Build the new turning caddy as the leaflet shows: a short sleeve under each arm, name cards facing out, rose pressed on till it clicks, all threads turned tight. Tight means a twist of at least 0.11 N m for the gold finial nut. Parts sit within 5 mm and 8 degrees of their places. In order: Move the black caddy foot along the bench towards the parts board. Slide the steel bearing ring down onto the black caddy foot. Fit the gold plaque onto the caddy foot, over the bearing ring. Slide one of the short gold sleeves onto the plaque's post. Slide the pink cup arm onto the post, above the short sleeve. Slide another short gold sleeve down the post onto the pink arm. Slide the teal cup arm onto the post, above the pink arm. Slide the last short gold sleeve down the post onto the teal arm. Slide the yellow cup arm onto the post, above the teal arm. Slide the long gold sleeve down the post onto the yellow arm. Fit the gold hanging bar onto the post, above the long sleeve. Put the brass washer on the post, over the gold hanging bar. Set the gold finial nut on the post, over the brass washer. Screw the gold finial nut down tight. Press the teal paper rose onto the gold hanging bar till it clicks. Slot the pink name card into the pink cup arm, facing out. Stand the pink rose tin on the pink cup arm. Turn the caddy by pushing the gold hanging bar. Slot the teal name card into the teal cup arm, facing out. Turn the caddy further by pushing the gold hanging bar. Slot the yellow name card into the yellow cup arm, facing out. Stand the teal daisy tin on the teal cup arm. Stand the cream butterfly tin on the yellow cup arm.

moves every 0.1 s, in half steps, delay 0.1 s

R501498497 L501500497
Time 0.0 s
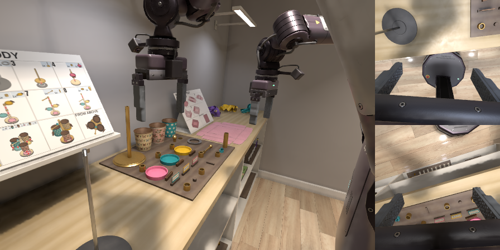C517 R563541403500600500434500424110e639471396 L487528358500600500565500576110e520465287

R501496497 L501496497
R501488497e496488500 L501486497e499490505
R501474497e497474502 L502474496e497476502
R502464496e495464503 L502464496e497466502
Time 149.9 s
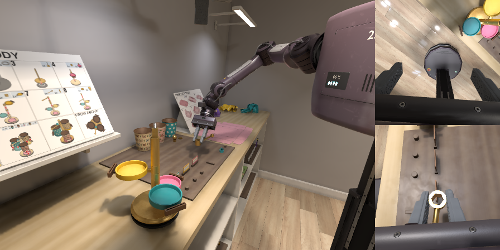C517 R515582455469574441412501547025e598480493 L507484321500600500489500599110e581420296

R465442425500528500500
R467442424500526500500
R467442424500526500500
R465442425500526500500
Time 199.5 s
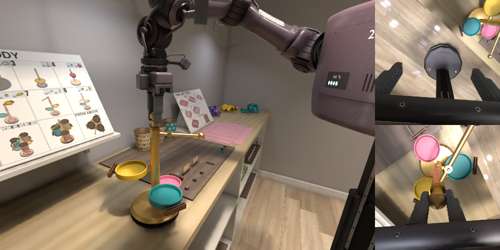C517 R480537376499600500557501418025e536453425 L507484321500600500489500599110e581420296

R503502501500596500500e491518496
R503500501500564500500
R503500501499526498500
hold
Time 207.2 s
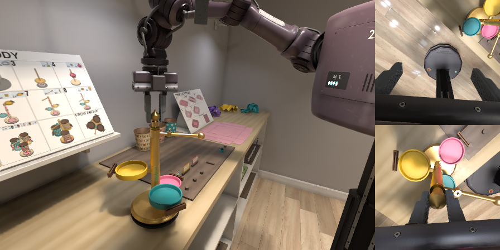C517 R480537376500600499596500528025e537452425 L507484321500600500489500599110e581420296

R503502501499600498500e498500489
R503502501500602500500e498504492
R503502501502602499500e497506490
R503502501500602500500e495506491
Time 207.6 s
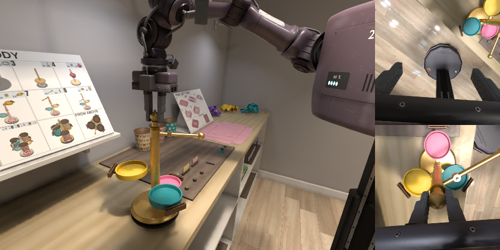C517 R480537376500600500588500452025e537453425 L507484321500600500489500599110e581420296

R503502501500602500500e498504492
R503502501500600500500
R503502501500600500500e495510496
R503502501500586500500e498502492
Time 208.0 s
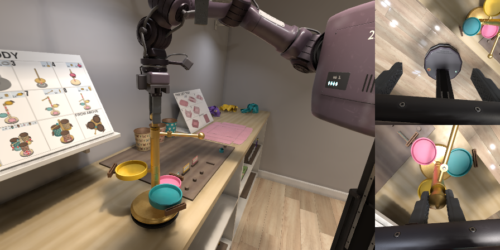C517 R480537376500600500530500405025e536454425 L507484321500600500489500599110e581420296

R503502501500546500500
R503502501500514500500
hold
hold
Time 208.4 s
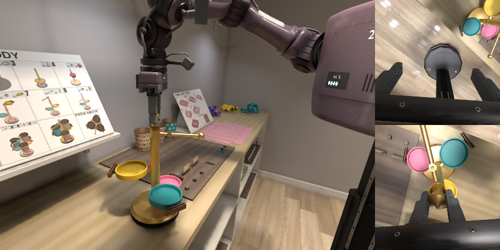C517 R480537376500600500490500400025e536454425 L507484321500600500489500599110e581420296

R503502501500500500513
hold
hold
hold
hold
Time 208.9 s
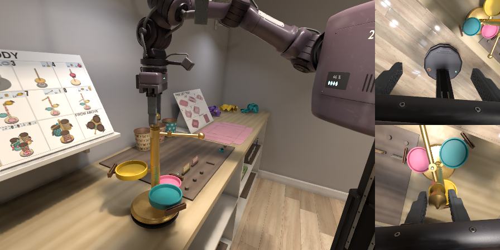C517 R480537376500600500490500401038e536454425 L507484321500600500489500599110e581420296

hold
R504498500500494500500
R504496500500480500500
R503496501500458500500
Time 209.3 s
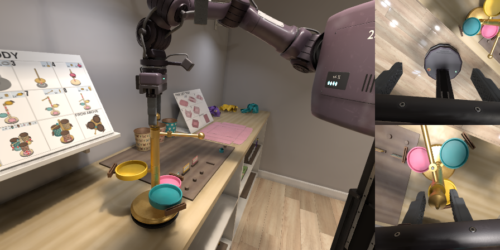C517 R480537376500600500494500400038e536454425 L507484321500600500489500599110e581420296

R503496501500428500500
R503498501500408500500e510480485
R503498501500402500500
R504498500500400500500
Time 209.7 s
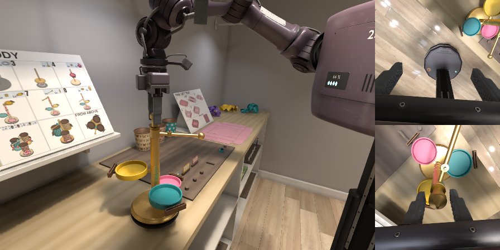C517 R480537376500600500541500409038e538450423 L507484321500600500489500599110e581420296

R504498500498398501500e500496493
R503498501498400501500e496506498
R503500501500400500500e495510496
R503500501500400500500
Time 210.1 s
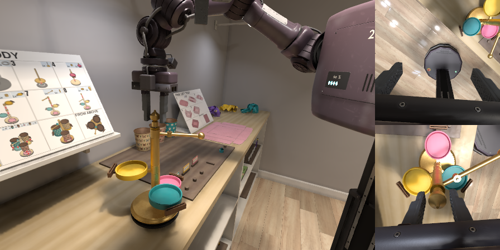C517 R480537376500600500596500474038e539448423 L507484321500600500489500599110e581420296

R503500501500400500500e498502492
R504498500500400500500e495508496
R503498501500400500500e495510496
R503498501498400501500
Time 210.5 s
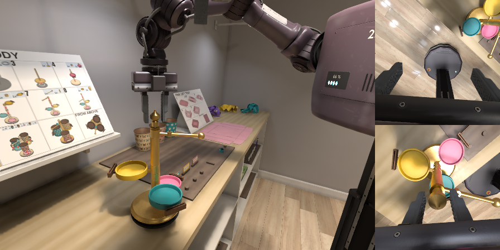C517 R480537376500600500587500549038e539448423 L507484321500600500489500599110e581420296

R503500501498400501500e499502494
R504498500501400502500e496508493
R503498501501398502500e496506493
R503498501500398500500e496504493
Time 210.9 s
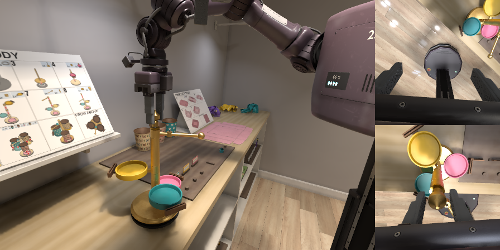C517 R480537376500600500537500593038e539448423 L507484321500600500489500599110e581420296

R503500501500400500500e498504492
R504500500500400500500e498504492
R504498500500400500500e498504492
R503498501500400500500e496506493
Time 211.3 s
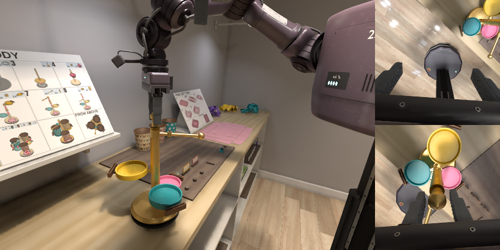C517 R480537376500600500452500588038e539448423 L507484321500600500489500599110e581420296

R503498501500400500500
R503498501500400500500e498502492
R503498501500400500500e494512497
R503500501499400498500e495510496
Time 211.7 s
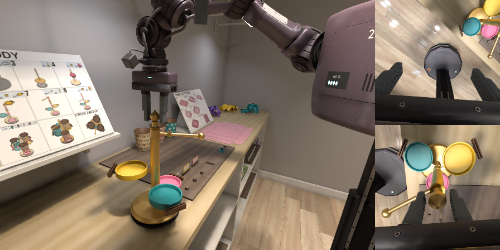C517 R480537376500600500404500529038e539448422 L507484321500600500489500599110e581420296

R503500501500398500500e499502491
R503498501500398500500e499502491
R504498500500400500500
R504498500500416500500
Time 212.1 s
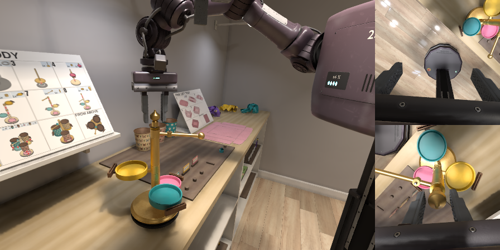C517 R480537376500600500412500453038e539448422 L507484321500600500489500599110e581420296

R503498501500456500500
hold
hold
R503500501500500500462
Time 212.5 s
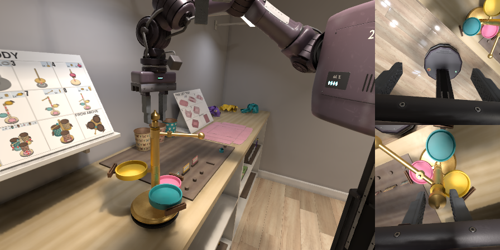C517 R480537376500600500429500429038e540446421 L507484321500600500489500599110e581420296

hold
hold
hold
hold
